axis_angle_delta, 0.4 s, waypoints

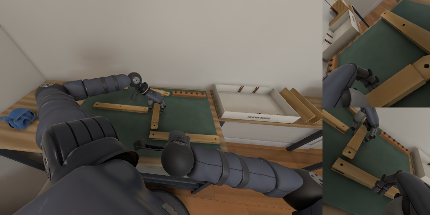R 278 163 101, -1 0 -100, 86 50 -1, 57, tips 15 10 124, 24 82 126, 7 82 125, -10 40 66, -22 39 59. L 415 400 46, 1 0 -100, -64 77 0, 33, tips 15 -23 124, 23 -71 125, 6 -71 125, -10 -43 56, -22 -42 51. Base. Camera 106 57 561, 49 48 -73, 70 -71 0

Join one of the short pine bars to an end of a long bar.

right position: 0.0 -0.1 0.0; gripper: 5.7; thumb: 0.0 0.0 0.0; index: 0.0 0.0 0.0; ring: 0.0 0.0 0.0; little: 0.1 0.0 -0.1
left position: -0.1 0.2 -2.1; rotation: 0.83 0.52 0.18 0.4; gripper: 1.7; thumb: 0.2 -2.0 -0.5; index: -0.1 0.9 -0.2; middle: 0.0 0.9 -0.3; ring: 0.0 0.0 0.0; little: 0.1 0.1 0.1
base: 0.0 0.0 0.0
